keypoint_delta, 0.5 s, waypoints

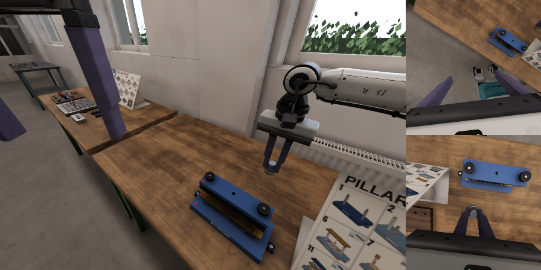R 215 331 331, 0 100 0, -77 0 63, 24. L -183 98 165, 0 100 0, 100 0 2, 128. Base. Camera 527, 0 55 84, 100 0 0

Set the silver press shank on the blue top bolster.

R409483455484501532513500467 L500500500 B500500500
